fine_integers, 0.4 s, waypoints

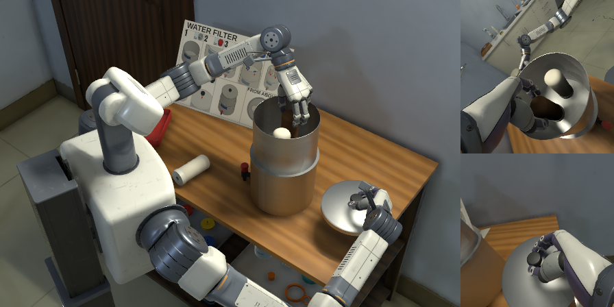R 638 -164 133, -9 76 -64, 99 12 0, 27, tips 15 25 124, 24 68 125, 6 66 125, -10 43 56, -22 41 51. L 582 92 282, 0 0 -100, -1 100 0, 55, tips 15 -12 124, 24 -81 125, 6 -82 125, -10 -40 62, -22 -40 57. Camera -209 -939 1370, 36 63 -69, 86 -51 -2
63751,-16438,13333,-15859,-17862,-7355,2655,1519,2542,12448,2372,6773,12492,638,6620,12512,-996,4312,5581,-2194,4150,5055,58164,9208,28212,230,-31394,-19,5512,1480,-1165,12447,2383,-8144,12537,574,-8208,12544,-984,-4012,6173,-2176,-3954,5691

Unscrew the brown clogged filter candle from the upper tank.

63712,-16454,13416,-15851,-17862,-7368,1176,1881,4858,11732,2165,5368,12037,630,5813,12228,-1027,4245,5608,-2162,4151,5042,58153,9176,28288,-3179,-31246,19,5395,1460,-1198,12445,2379,-8110,12533,571,-8237,12548,-1005,-4007,6501,-2120,-3887,5940
